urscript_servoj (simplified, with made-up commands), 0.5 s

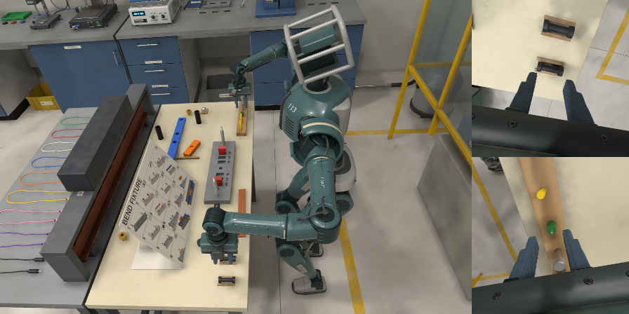R joints 109 86 -115 119 -91 84 -57, 349 -390 91, -1 0 -100, 100 0 -1, 36. L joints 112 91 -113 98 -91 89 -83, 366 522 111, 0 0 -100, -100 0 0, 39. Torso joints 402. Base. Camera 204 1107 1099, 10 -73 -67, -99 -6 -9
right: servoj([1.9052, 1.5006, -2.0133, 2.0805, -1.5948, 1.4703, -0.9951])
right: rq_move(172)
left: servoj([1.9510, 1.5843, -1.9702, 1.7077, -1.5811, 1.5531, -1.4491])
left: rq_move(165)
set_torso([0.402])
set_base([0.000, 0.000, 0.0000])

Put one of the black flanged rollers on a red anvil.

left: servoj([1.8356, 1.5751, -2.0338, 1.6468, -1.5908, 1.3722, -1.5081])
left: rq_move(82)
set_base([0.000, 0.000, -0.0001])
